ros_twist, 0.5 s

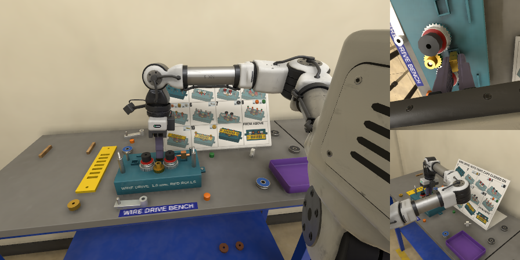R 626 240 81, -11 6 -99, 99 0 -11, 11. Base. Camera 143 184 412, 88 -9 -47, -11 -99 -1

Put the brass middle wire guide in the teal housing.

twist: {linear: {x: -0.008, y: 0.007, z: -0.015}, angular: {x: -0.11, y: -0.20, z: 0.00}}
gripper: {position: 0.000}
cmd_vel: {linear: {x: 0.000, y: 0.000}, angular: {z: 0.000}}
